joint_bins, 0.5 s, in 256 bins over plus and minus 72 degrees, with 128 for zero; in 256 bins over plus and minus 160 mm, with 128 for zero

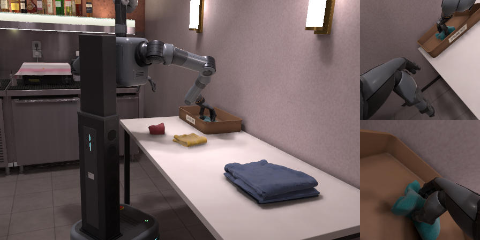R joints 66 50 -104 91 29 -60 119, 626 -212 831, 3 -3 -100, 86 -51 4, 38, tips 17 20 123, 26 75 125, 6 75 124, -15 71 122. L joints 5 65 -18 131 55 -62 13, 492 224 989, 0 1 -100, -82 57 0, 96, tips 17 13 122, 29 -106 123, 6 -107 125, -18 -107 121. Torso joints 729. Base. Camera -1183 -1324 1367, 78 58 -25, 60 -80 4

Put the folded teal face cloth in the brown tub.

128 128 128 128 128 128 128 182 128 116 128 129 141 128 128 141 128 127 145 127 128 128 128 128 128 128 128 255 128 128 128 128 128 128 128 128 128 128 128 128 128 128 128 128
